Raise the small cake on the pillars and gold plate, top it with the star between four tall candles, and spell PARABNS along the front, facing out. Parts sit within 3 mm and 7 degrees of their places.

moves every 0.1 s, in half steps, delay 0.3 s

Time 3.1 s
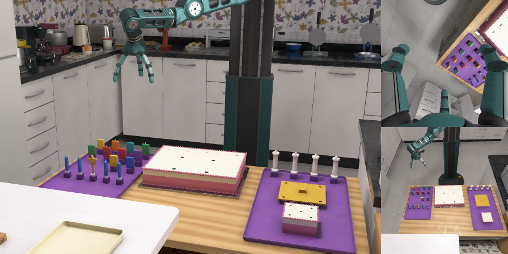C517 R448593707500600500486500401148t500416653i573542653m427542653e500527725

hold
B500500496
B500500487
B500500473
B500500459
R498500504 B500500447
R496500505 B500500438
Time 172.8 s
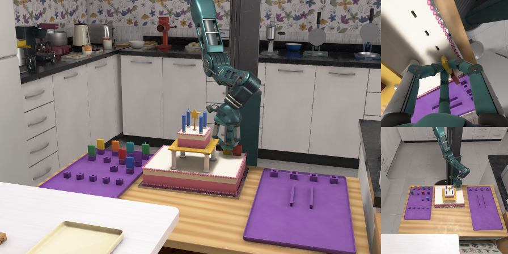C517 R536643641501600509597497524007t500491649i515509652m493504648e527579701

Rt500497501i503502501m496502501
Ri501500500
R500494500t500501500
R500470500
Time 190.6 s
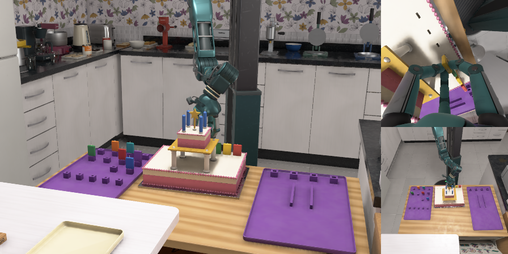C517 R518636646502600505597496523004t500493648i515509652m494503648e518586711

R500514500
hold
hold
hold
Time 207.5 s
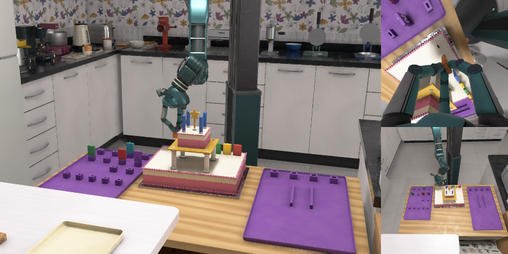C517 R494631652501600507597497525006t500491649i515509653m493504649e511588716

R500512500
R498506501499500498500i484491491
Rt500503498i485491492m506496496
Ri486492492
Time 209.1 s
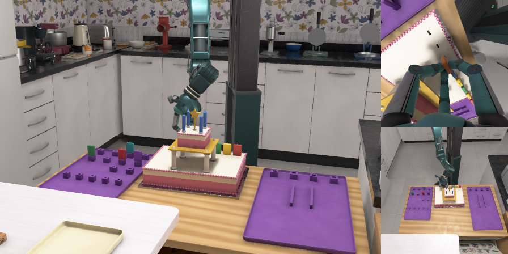C517 R500637650500600508597498525006t500492649i515509653m493504649e512588715

hold
R500502500
hold
R500504500
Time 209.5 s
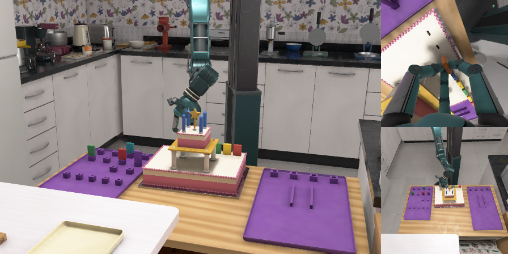C517 R500639650500600508597498525006t500491649i515509653m493504649e512588716

R500512500
R500522500t500503498i485491492m506496496
R500524500
R501520502
R500512500t500505498i483490491m508495495
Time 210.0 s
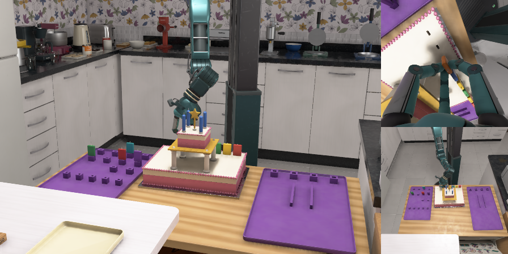C517 R500641650500600508597498525006t500491649i515509653m493504649e512588715

Rt500506497i482489489m509495494
Rt500507497i481489489m510494494
Rt500506497
Ri482489489m509495494
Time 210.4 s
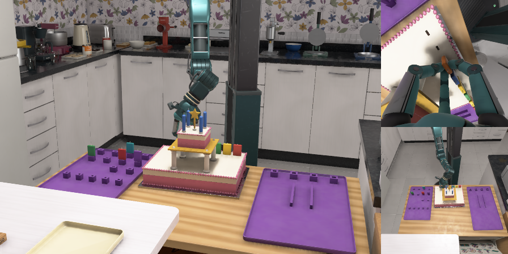C517 R500643650500600508597498525006t500492649i515509653m493504649e512588716

Rt500500499i487493493m504498497
Rt500491502i498499498m494504502
Rt500485504i505503500m487508504
Rt500485503i506504500m485508504
Rt500491502i507504501m489506503
Rt500497500i503502500m496503501
hold
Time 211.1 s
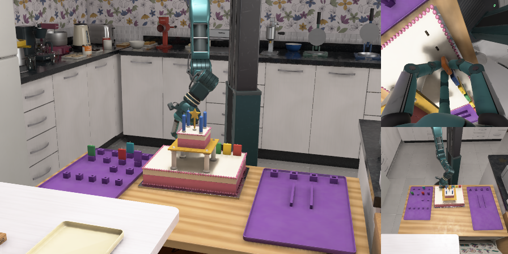C517 R500643650500600508597498525025t500478652i518511652m483510652e512588716

R500494503
R498472501
R497446500
R490436500
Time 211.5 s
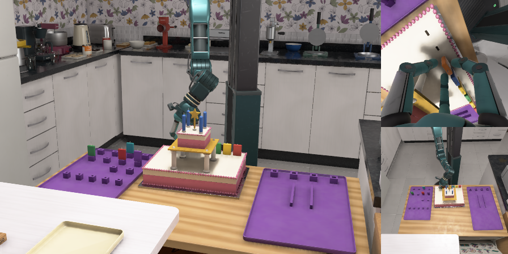C517 R500643650500600508597498525033t500475652i521512652m478512653e512588716

R478442501
R456462501498502501500
R433484501496500501500
R416508502
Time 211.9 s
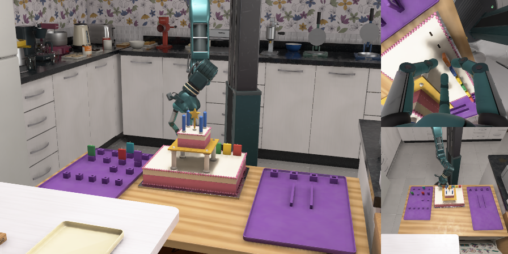C517 R498632651500600508597498525033t500475652i521512652m478512653e512588715

R407524504496500501500
R405534505493500500500
R408540505493500500500
R412542504496500501500
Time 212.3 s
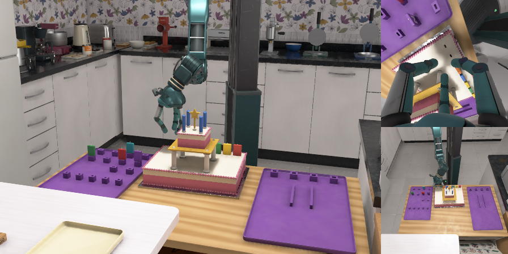C517 R483630651500600506597499525033t500475652i521512652m478512653e508588715

R417540504496500501500
R431538503496500501500
R450534501
R472524499497500502500
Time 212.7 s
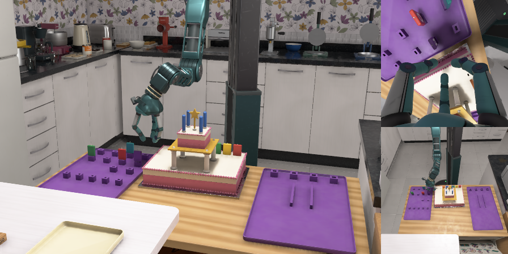C517 R461640652501600502597499525033t500475652i521512652m478512653e501588717

R487516500
R497510502
hold
hold
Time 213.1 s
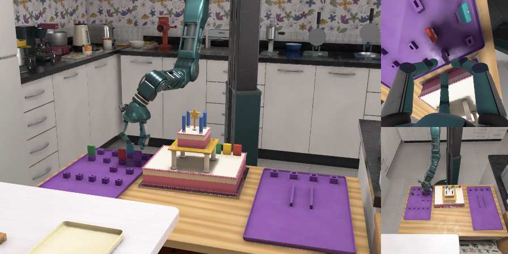C517 R454646651500600500597500525033t500475652i521512652m478512653e498587716

R500500500
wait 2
R499520498502502499500t500505500i496498500m505497499
R498536497502504499500t500511500i491495500m509495499
R499532498t500504499i495497498m506496498
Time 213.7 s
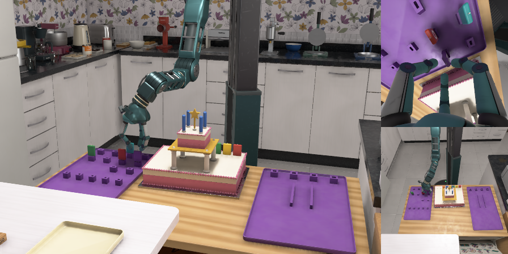C517 R454646652500600500597500525033t500475652i521512652m478512653e498587716

R500520497t500514493i481489490m519489490
Rt500503501i498499501m502499501
R500502500t500504499i494497498m505497498
Rt500514492i479488486m519489487
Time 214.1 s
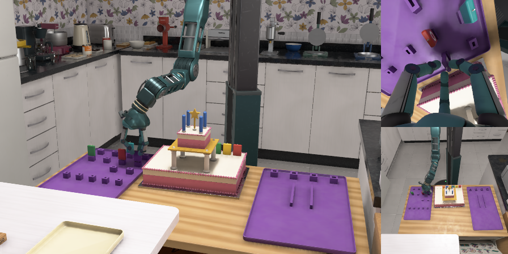C517 R453652651500600501597499523017t500483651i515508651m486508651e497586715

Rt500525482i466480471m531482472
Rt500521486i468482474m527485477
R500496500t500516489
R500478500m523487479
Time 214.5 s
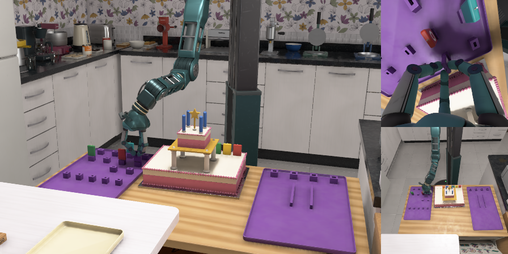C517 R454653651500600500597500523009t500489650i514508651m491505649e497586715

R502458499
R513442500t500516489m524486479
R528436501503498500500
R554440501504498499500
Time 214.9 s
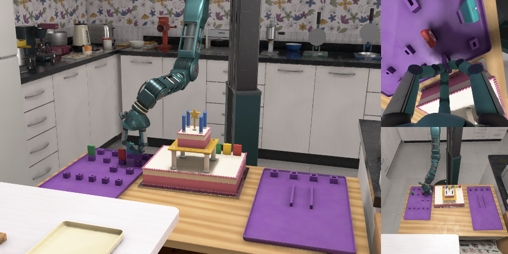C517 R454651651500600501597500523004t500493647i515508651m494504648e498587715

R577448501506498498500
R592460502506498498500
R597470501506500498500
R595482502506500498500
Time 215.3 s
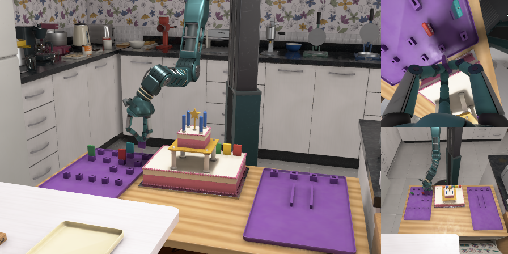C517 R462637651500600502597499524004t500493647i515508651m494504648e502588716

R586492504506498498500
R568508503
R546520500503500498500
R523524500
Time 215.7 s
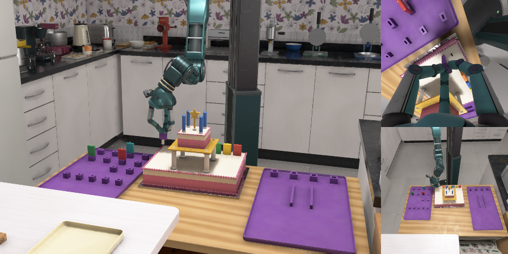C517 R482631652501600506597498525004t500493647i515508651m494504648e508588717

R507518500
R500512500
hold
hold
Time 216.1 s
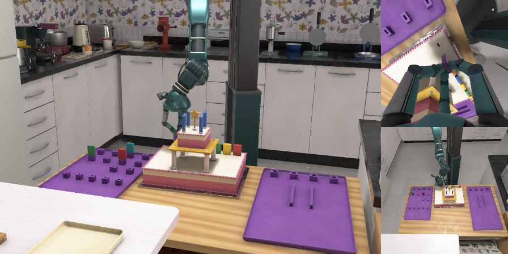C517 R491634653501600508597497525004t500493647i515508651m494504648e509588717

hold
R500500500
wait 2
R500502500495500496500
R500502503491502495500
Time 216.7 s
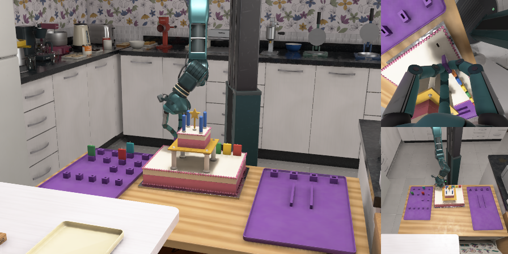C517 R491636653502600508597496525004t500493647i515508651m494504648e509588718

R500504503492502496500
R500506500
R500510500
R500514500
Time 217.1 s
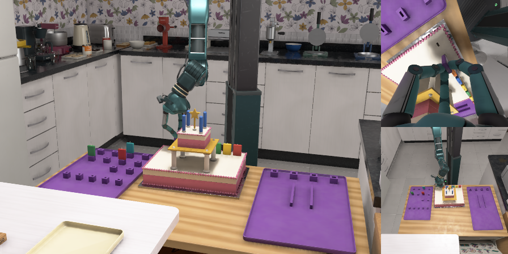C517 R491636653504600504597495524004t500493647i515508651m494504648e509589719

R500512500
hold
hold
hold
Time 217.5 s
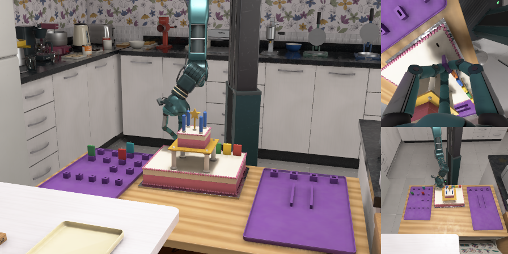C517 R491639653505600503597495524004t500493647i515508651m494504648e509589721

R500512500
R500522500
R500524500
R500518500
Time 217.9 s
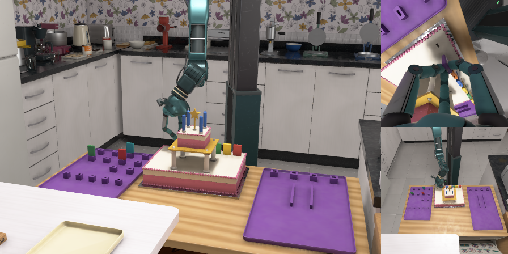C517 R491640653504600503597495524004t500493647i515508651m494504648e509589721

R500512500
hold
Ri467481473m524486478
hold
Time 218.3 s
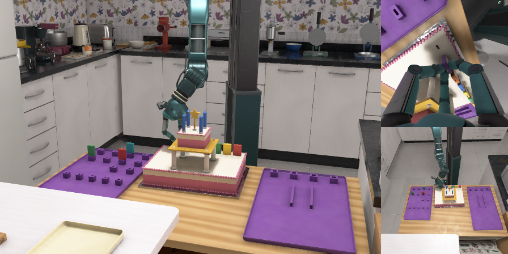C517 R491642653504600503597495524004t500493647i515508651m494504648e509589721

R500508500
Rt500509494i474485482m516491487
Rt500494501i491495495m500500499
Rt500484505i505503501m487508504
Rt500482506i507504502m484509506
Rt500484505i507504502m483510506
Rt500495501m493504502
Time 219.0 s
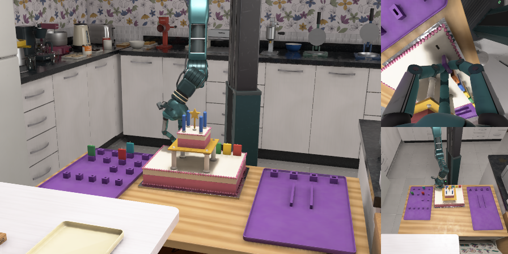C517 R491642653505600503597495524005t500492647i515509651m494504647e509589721

Rt500501500i501501500m499501500
R501494502
R500470500m502499500
R496448501
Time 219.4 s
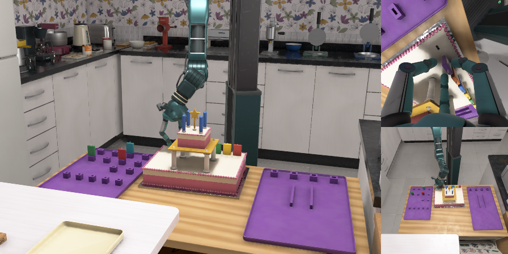C517 R491643652505600503597495524036t500473653i522513652m477513653e509589721

R484456505i499500500
R468478514
R445500527500500503500
R426514535
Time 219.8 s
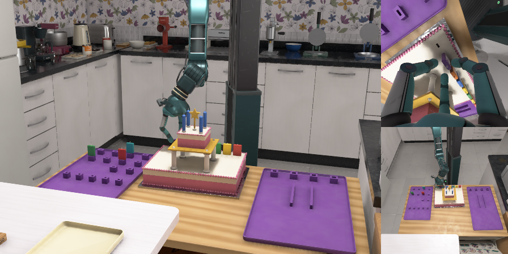C517 R490636653504600502597495524032t500476653i522513652m479512653e509589721

R417522539
R412524540497500502500
R412526540
R415526540498500504500
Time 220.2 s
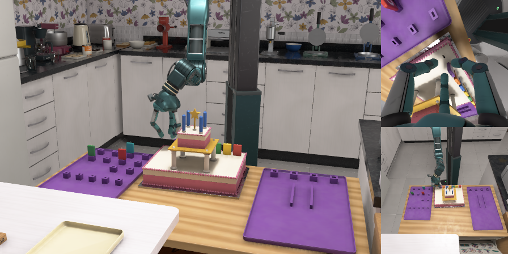C517 R477637658504600502597496524032t500476653i521512652m479512653e506590726

R418524538498500504500
R423522534498500504500
R435518530498500504500
R448514525
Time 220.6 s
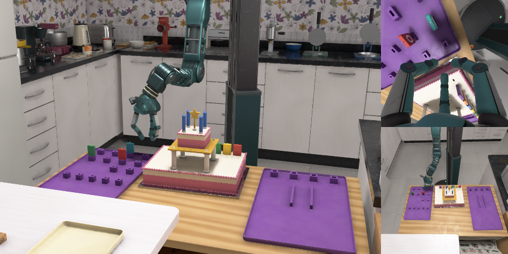C517 R458642667502600501597498525032t500476653i521512652m479512653e503591730

R467510516
R481506507
R491502502
hold
